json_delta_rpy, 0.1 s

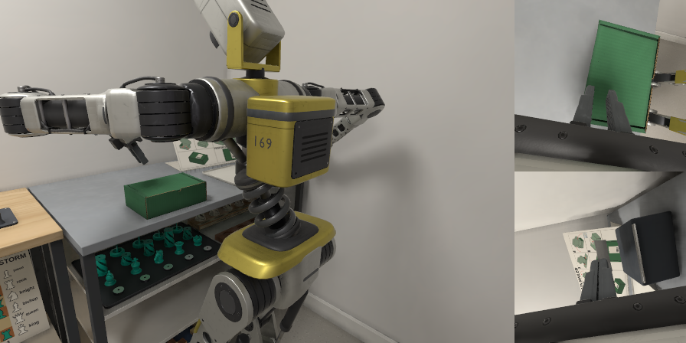R 402 -629 944, 98 -13 -17, -17 -3 -98, 0. L 503 55 961, -1 -50 -87, -100 1 0, 19. Base. Camera -428 494 1217, 65 -71 -29, -73 -68 3

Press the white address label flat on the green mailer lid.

{"right": {"position": {"x": 0.4, "y": -0.1, "z": 0.5}}}
